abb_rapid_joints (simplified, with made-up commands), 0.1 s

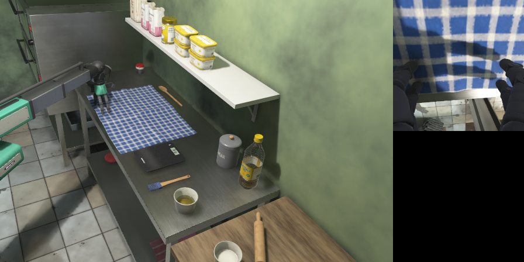R joints -81 182 184 -4 -93 126, 191 823 21, 6 -5 -100, 71 -70 8, 123, tips 18 -69 147, 18 70 147, -18 70 147, -18 -69 147. Torso joints 837. Camera 1059 -688 1039, -15 81 -56, 97 24 9
MoveAbsJ [-81.4,182.1,183.7,-3.6,-92.5,126.3], v10, fine, tool0;
g_MoveTo 122.8;
Set_thumb [18.2,-69.2,146.7];
Set_index [18.4,69.6,146.7];
Set_middle [-18.4,69.8,146.9];
Set_ring [-18.4,-69.3,147.2];
Set_torso [836.5];

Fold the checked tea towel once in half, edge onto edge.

MoveAbsJ [-81.3,181.6,183.3,-3.7,-92.3,126.3], v20, fine, tool0;
g_MoveTo 121.1;
Set_thumb [18.2,-67.4,146.4];
Set_index [18.4,67.1,146.7];
Set_middle [-18.4,68.0,146.9];
Set_ring [-18.4,-67.4,146.6];
